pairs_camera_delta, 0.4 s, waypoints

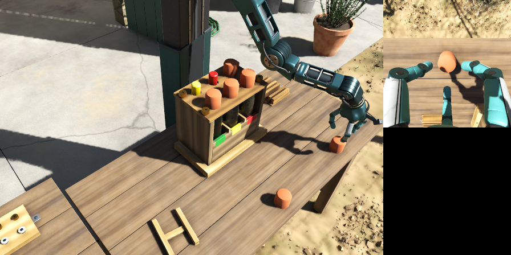R 595 16 1285, 0 70 72, -98 14 -13, 67, tips 0 -42 152, 36 21 152, -37 21 152. Base. Camera 1037, 0 -70 -72

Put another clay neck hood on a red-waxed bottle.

position x=+2 y=+23 z=+23 rotation rx=+0.0 ry=+0.2 rz=-0.1 grip=+1 thumb thumb_x=+0 thumb_y=+0 thumb_z=+0 index index_x=+0 index_y=+0 index_z=+0 middle middle_x=+0 middle_y=+0 middle_z=+0 | base forward=+0 left=+0 turn_left=+0.0
